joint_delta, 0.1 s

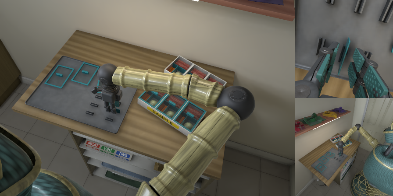R joints 106 37 74 120 -81 -79 -1, 603 -46 47, -1 0 -100, 99 -15 -1, 30. Torso joints 590. Base. Camera 43 -258 954, 58 5 -82, 16 -99 5

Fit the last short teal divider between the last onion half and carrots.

R500500500500500500501470 B500500500
